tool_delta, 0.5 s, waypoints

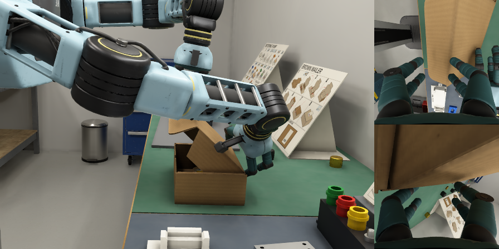R 144 266 883, -3 64 77, -46 -69 56, 65, tips 18 -40 132, 19 41 131, -19 40 131, -19 -40 131. L 1 154 882, -14 99 -1, 99 14 4, 48, tips 19 32 131, 19 -32 131, -19 -32 131, -19 32 131. Base. Camera 357, 1 22 98, 100 -4 0

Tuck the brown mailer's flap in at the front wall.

R500500500500500500501t500500500i500500500m500500500r500499500 L502506507499500500501t500500500i500499500m500499500r500500500 B500500500
